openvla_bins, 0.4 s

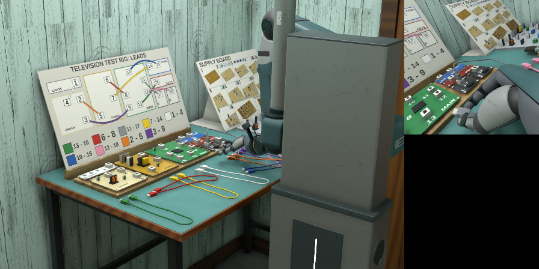R 70 55 1925, -86 38 35, 24 -30 92, 3, tips 15 34 125, 16 58 126, 7 46 62. Base. Camera 698, 0 -95 -31

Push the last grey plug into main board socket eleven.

103 56 133 121 124 71 0 129 130 128 128 127 128 128 128 128 128 128 128
